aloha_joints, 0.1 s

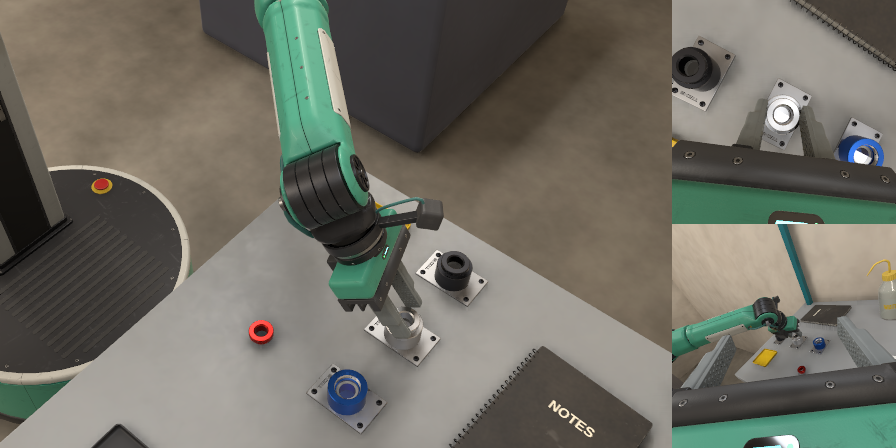R joints 18 40 17 123 -95 60 -5, 569 -324 318, 74 67 -7, 64 -73 -22, 110. L joints 80 -4 -88 39 -127 71 67, 849 -1 47, 48 17 -86, 31 -95 -1, 35. Torso joints 624. Camera 1087 -478 845, -37 51 -77, 78 62 4
[1.403, -0.069, -1.527, 0.675, -2.210, 1.245, 1.171, 0.32, 0.307, 0.696, 0.291, 2.155, -1.661, 1.054, -0.092, 1.00, 0.624]

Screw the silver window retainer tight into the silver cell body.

[1.392, 0.034, -1.510, 0.810, -2.146, 1.141, 0.887, 0.26, 0.306, 0.696, 0.292, 2.155, -1.661, 1.054, -0.093, 1.00, 0.624]
